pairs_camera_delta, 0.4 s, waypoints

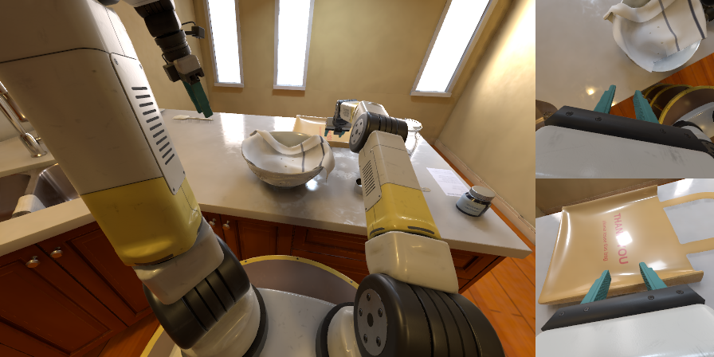R 344 -234 1060, 12 17 98, 99 10 -13, 62. L -188 -201 594, 20 68 70, 62 47 -63, 40. Camera 502, 0 -80 -59

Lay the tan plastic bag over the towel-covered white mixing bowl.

R: position x=+4 y=+30 z=+30 rotation rx=+0.6 ry=+0.1 rz=+0.0 | L: position x=+0 y=+0 z=+0 grip=-1
